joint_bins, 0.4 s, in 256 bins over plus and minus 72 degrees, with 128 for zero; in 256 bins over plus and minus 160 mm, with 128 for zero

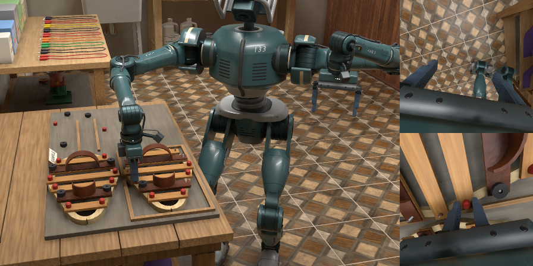R joints 88 34 -99 67 -87 80 -88, 577 -246 56, 0 1 -100, 87 50 0, 24. L joints 117 71 -93 110 107 -108 42, 380 342 274, 0 0 -100, 0 -100 0, 110. Torso joints 254. Base. Camera 1920 357 855, -88 -25 -41, -28 96 0

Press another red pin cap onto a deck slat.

131 134 129 136 128 131 130 74 128 128 128 128 128 128 128 255 128 128 128 128
